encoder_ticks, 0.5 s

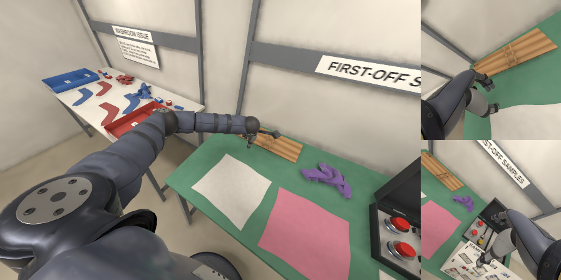R joints 3 80 41 114 86 -99 16, 400 -460 1325, 0 0 -100, 100 3 0, 96, tips 15 -12 123, 21 106 124, 4 106 125, -13 107 122, -28 104 102. L joints 73 29 -89 81 41 -67 73, 658 133 1013, 0 0 -100, -99 -16 0, 36, tips 15 -21 125, 23 -72 126, 7 -72 125, -10 -41 66, -22 -39 60. Torso joints 848. Base. Head 32 46. Camera 119 42 1561, 59 36 -72, 52 -85 0
2078,2955,2515,3349,3026,923,2232,96,15,-12,123,21,106,124,4,106,125,-13,107,122,-28,104,102,2878,2375,1040,2975,2513,1290,2878,36,15,-21,125,23,-72,126,7,-72,125,-10,-41,66,-22,-39,60,848,0,0,2048,2407,2570

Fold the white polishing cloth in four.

2080,2943,2526,3351,3019,907,2229,96,15,-12,123,21,106,124,4,106,125,-13,107,122,-28,104,102,2877,2314,1047,2928,2514,1300,2853,37,15,-21,125,23,-72,126,7,-72,125,-10,-41,65,-21,-39,60,848,0,0,2081,2407,2570
